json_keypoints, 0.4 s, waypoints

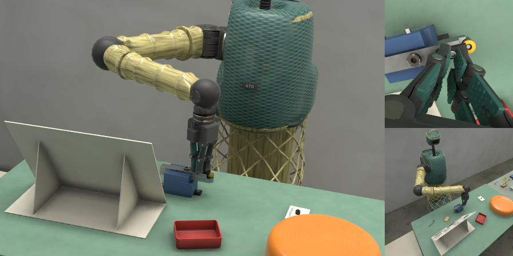R 787 0 104, 0 -1 -100, 47 88 -1, 8. Camera 2304 464 902, -87 -29 -39, -33 94 4
{"arm": {"points": [787.4, 1.6, 223.8, 780.2, -12.2, 104.0, 793.5, 12.9, 103.7]}}

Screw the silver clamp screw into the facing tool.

{"arm": {"points": [777.1, -5.4, 223.9, 767.3, -9.0, 103.9, 786.7, -3.5, 103.8]}}
